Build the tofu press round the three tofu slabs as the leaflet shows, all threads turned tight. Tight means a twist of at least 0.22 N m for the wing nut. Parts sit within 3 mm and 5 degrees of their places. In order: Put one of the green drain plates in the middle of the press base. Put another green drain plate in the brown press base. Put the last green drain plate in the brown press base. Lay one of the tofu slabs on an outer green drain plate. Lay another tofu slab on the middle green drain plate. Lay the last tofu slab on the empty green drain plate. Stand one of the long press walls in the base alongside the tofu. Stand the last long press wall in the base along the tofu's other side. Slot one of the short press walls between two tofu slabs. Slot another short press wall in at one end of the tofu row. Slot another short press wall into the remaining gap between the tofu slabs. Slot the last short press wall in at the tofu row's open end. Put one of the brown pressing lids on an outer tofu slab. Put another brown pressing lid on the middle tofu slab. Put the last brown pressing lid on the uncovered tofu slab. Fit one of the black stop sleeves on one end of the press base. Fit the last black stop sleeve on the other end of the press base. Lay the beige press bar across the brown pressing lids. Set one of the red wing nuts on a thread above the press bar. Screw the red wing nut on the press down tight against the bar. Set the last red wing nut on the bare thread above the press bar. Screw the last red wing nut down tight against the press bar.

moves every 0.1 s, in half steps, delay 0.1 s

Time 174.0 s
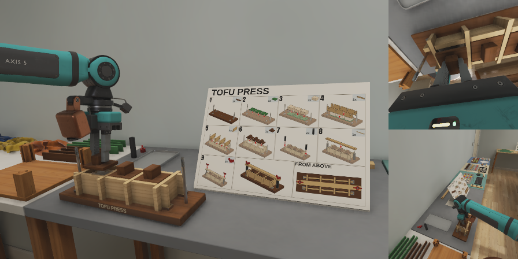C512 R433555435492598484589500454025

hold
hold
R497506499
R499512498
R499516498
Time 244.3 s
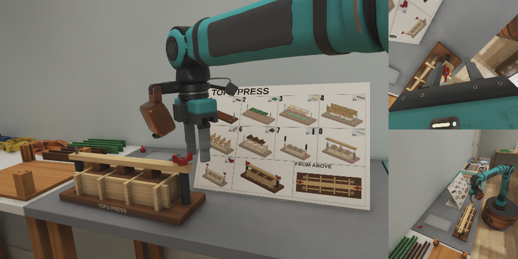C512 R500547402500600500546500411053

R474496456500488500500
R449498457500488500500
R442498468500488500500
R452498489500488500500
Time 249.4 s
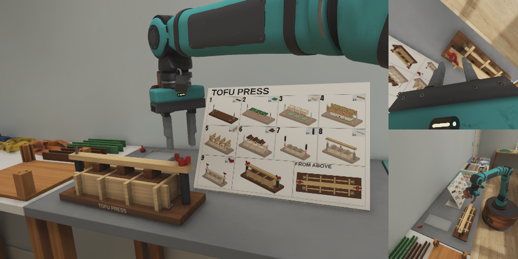C512 R490539406500600500408500460041

R503476497
hold
hold
hold
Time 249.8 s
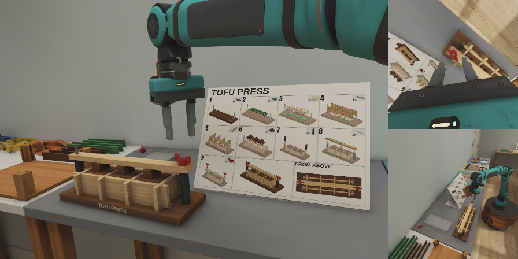C512 R490535406500600500408500460041

hold
B500505498
B501514496
B502524492
B503533489
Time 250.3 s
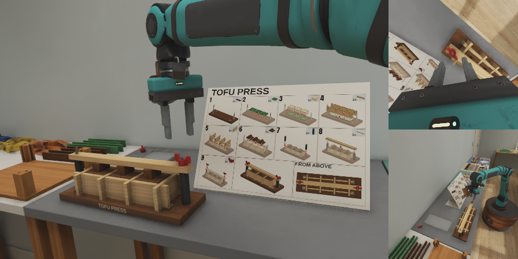C512 R487535409500600500408500461041

B504542486
B505550484
B505556482
B505561480
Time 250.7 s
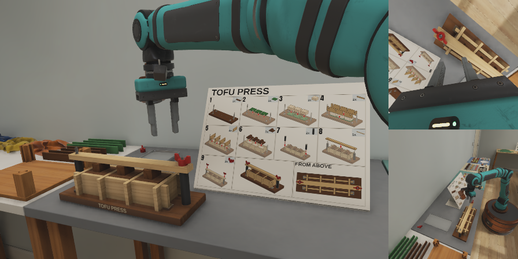C512 R477535422500600500406500465041

R501496496 B506565479
B507568478
B507570477
B507570477
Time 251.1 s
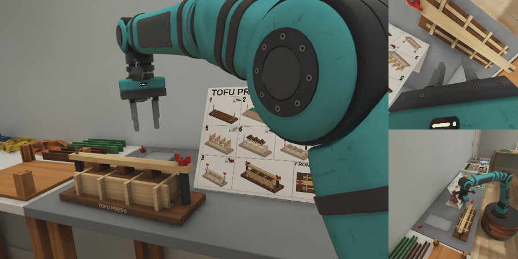C512 R465535437500600500404500471041

B507568478
B506565479
B505560480
B505555481
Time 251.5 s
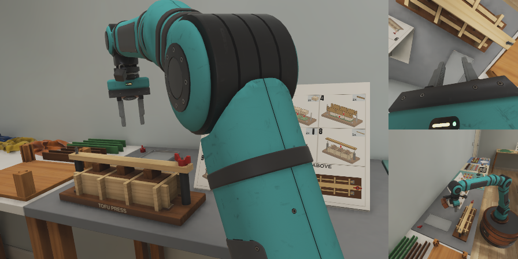C512 R452535456500600500403500477041

B505548484
B504540487
B503531490
B502522493
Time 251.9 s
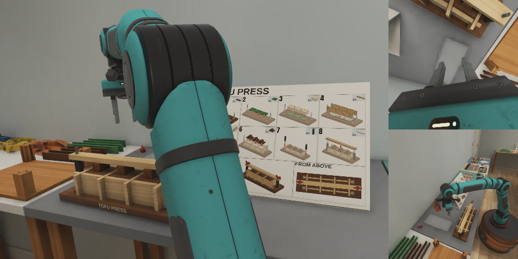C512 R445535470500600500402500482041

B501513496
hold
hold
hold
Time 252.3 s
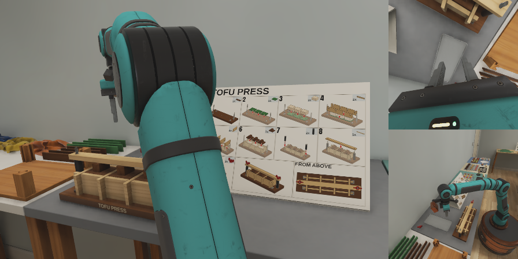C512 R443535473500600500402500483041

hold
hold
hold
hold
R501502518508496503500
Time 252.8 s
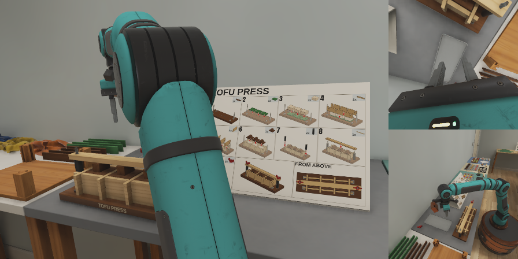C512 R443535473500600500402500483041

R501510543515494505500
R499518573525490509500
R498524591533486510500
R497526604538484514500
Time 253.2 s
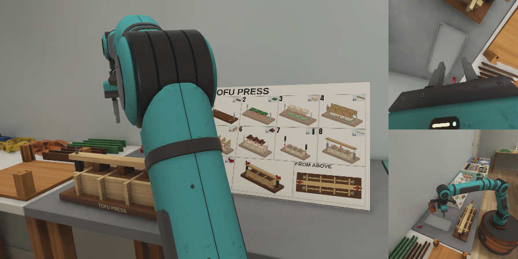C512 R443538481496599509402498478041

R497528608540482514500
R497526611542482515500
R499526610542482514500
R497526611541484516500
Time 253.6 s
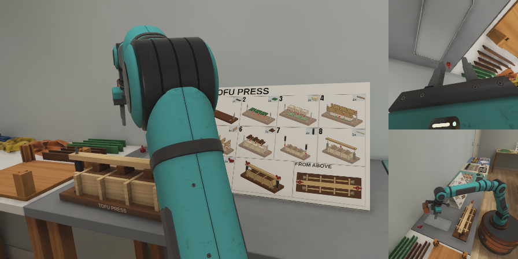C512 R442543501486594531406496467041

R496532611541484515500
R497544613540484514500
R497554610538484514500
R497568598532486512500
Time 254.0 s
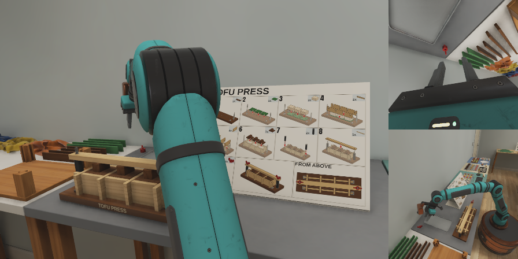C512 R441550521474583550410497457041

R499574584527490509500
R498570564520494506500
R498558546515496506500
R499538531
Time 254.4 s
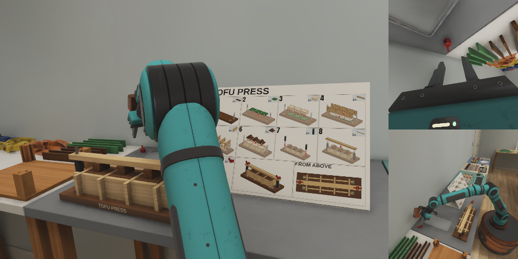C512 R441563535467573559412500452041

R501524519505498503500
R501510507
R501504503
hold
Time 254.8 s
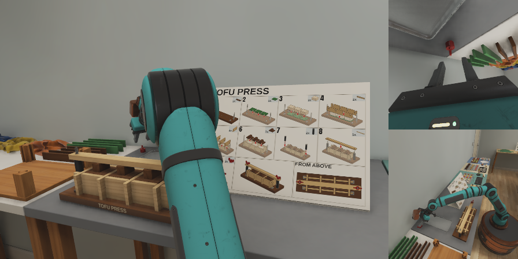C512 R441568539465571561413500451041

hold
hold
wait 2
R502514497503500499500
R502532497
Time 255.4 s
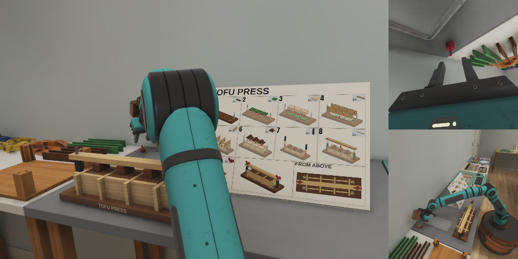C512 R441568539465571561413500451041

R499544497
R499542497
R499532497
R501520498
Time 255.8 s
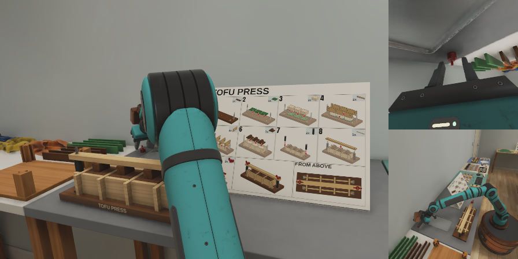C512 R441576539465570562413500451041

R501508498
hold
hold
hold
R502496497500500500472
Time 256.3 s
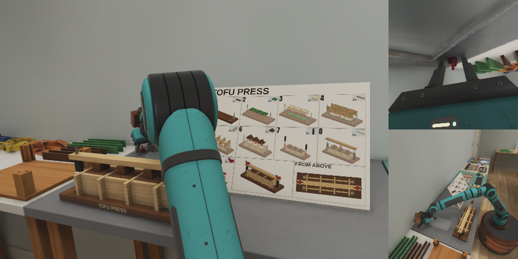C512 R441578539465570562413500451041

hold
hold
hold
hold
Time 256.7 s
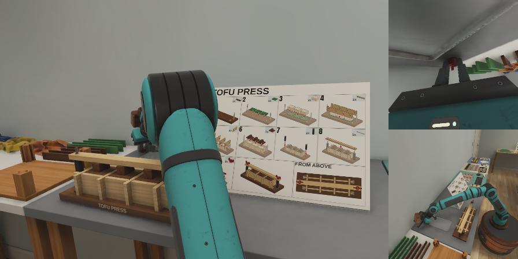C512 R441578539465571562413500451020

hold
R499470493502500501490
R498444487
R494410474
R489396459
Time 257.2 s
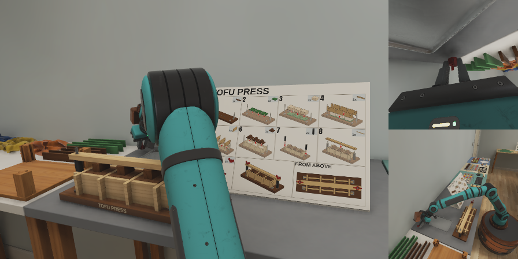C512 R441573538465570562413500451020

R482394435500500500500
R476404413
R471418396
R471428389500502500500
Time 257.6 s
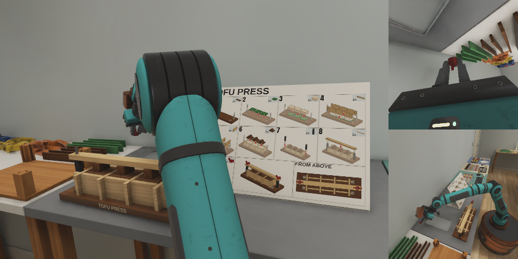C512 R437556527465570562413500451020

R470434387
R467438383
R468442381
R466448379
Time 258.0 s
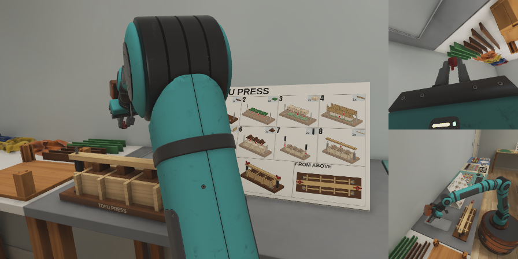C512 R431543504466570563413500452020

R466456376498502499500
R464464375
R463474372
R462482373
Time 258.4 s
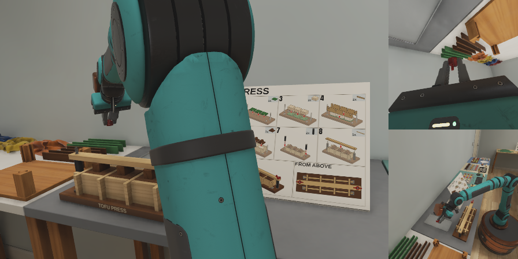C512 R425537485467570563412501452020

R461488370
R462492373
R463498375499502502500
R467504384
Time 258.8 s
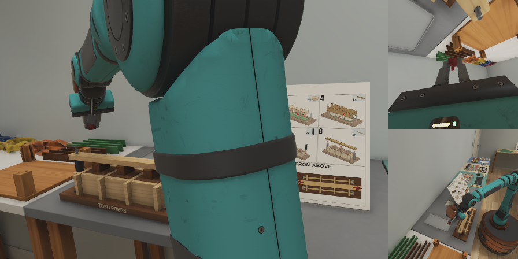C512 R418536463467570563412501453020

R472518408
R481530433
R489532460
R496524478
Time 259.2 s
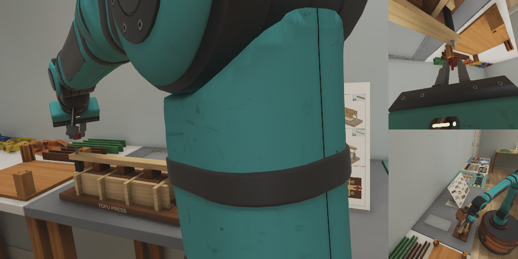C512 R414540448467570563411500453020

R499512488
hold
R500500496
hold
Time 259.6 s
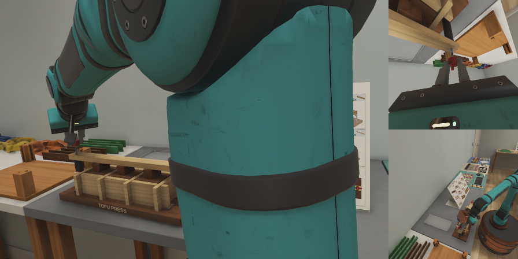C512 R413543446467570563412500453020

hold
hold
R501496498
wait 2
R501502498501500498500
R502506496499500497500
R502510496
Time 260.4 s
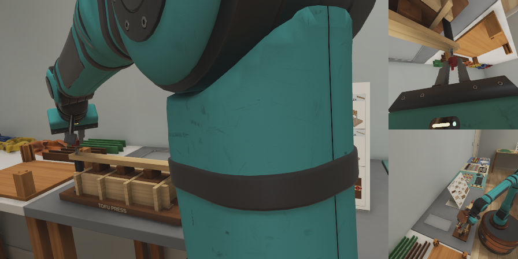C512 R413543446467570563412500453020

R502512496
R499514497
R499516497
R499512497
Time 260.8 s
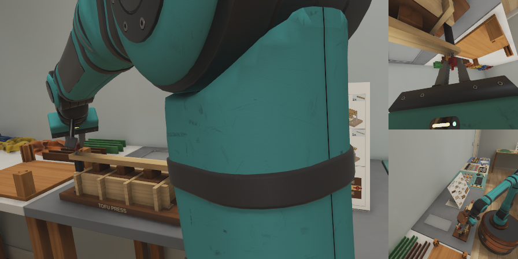C512 R413546446467571562412501453020

R502508496
hold
hold
R501498498
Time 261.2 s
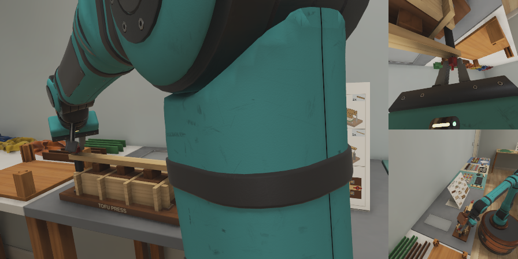C512 R413547446468571563412501453020

hold
hold
R501498498500500500533
hold
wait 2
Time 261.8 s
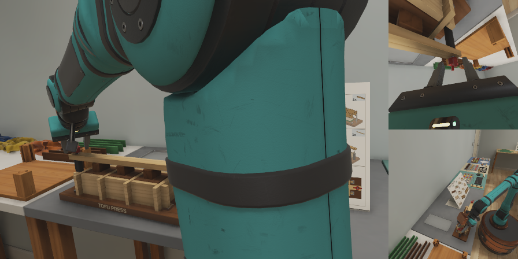C512 R413548446468571563412501453053

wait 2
R503496495495500497500
R504496493481500492500
R504496493469500486500
R501498494464500483500
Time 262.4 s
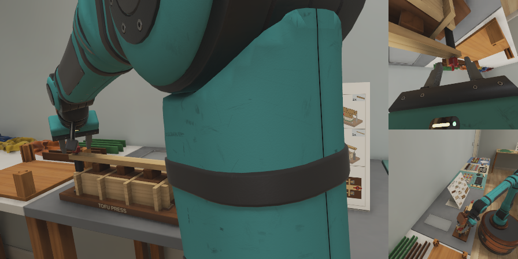C512 R414548446469574560412501453053

R500498496463500480500
R500498496463500480500
R502498496461500479500
R502500496461500479500
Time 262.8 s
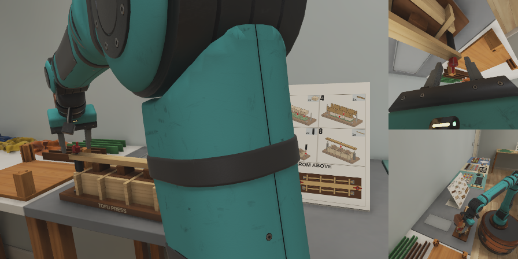C512 R414548445478588542412500453053

R500500496463500480500
R499500497463500480500
R499500497463500480500
R501502498461500479500
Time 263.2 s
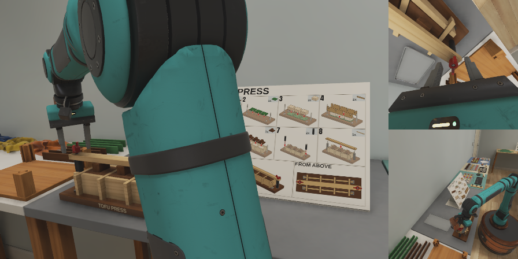C512 R414548445489597520412500453053

R501500498468500483500
hold
hold
hold
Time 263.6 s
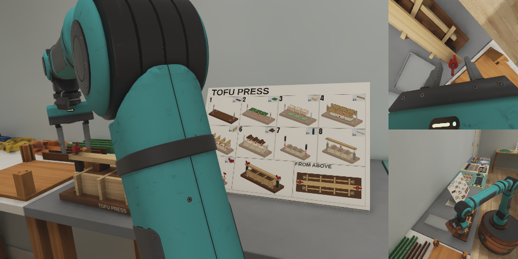C512 R414549446499600501411500454053

hold
hold
hold
R500486478500496500500
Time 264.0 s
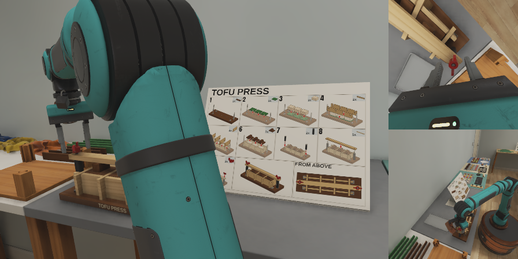C512 R414549445500600500411500454053

R501476460500494500500
R498476449501492498500
R494486453501492498500
R477494459500490500500
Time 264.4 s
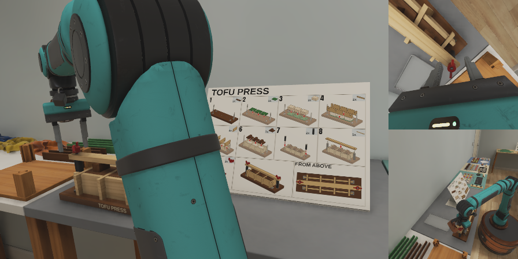C512 R414546440500600500413500451053

R463498464500492500500
R456498476500492500500
R458498493500492500500
R457498523499492502500
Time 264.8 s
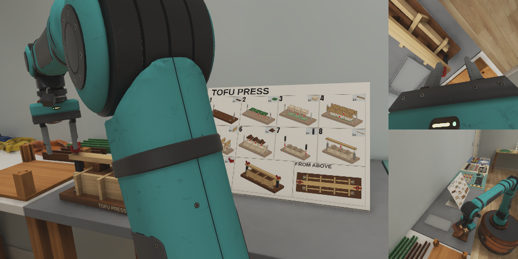C512 R408546434500600500416501446053

R457498548499492502500
R469498554500490500500
R490498546500490500500
R518496537502492501500
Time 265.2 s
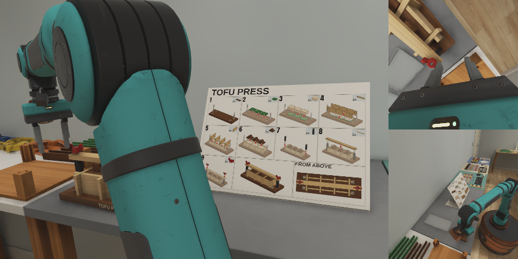C512 R401546442500600500419500441053

R541496532502492501500
R547496521502492501500
R548496504500492500500
R550496473500492500500
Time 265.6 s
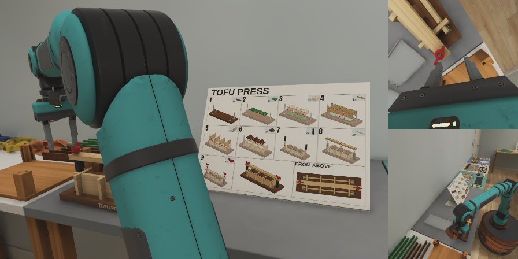C512 R406546447500600500422500438053

R553496448501492498500
R540496440501492498500
R520496443500492500500
R490498451500492500500
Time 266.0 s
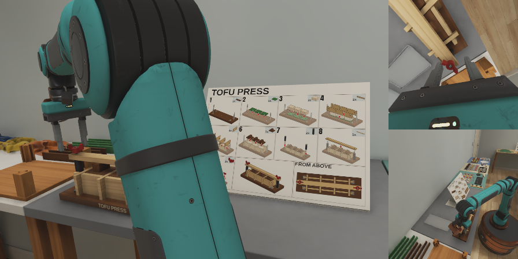C512 R414546441500600500425500434053

R469500456500492500500
R460498466500492500500
R460496484500492500500
R454498513500492500500
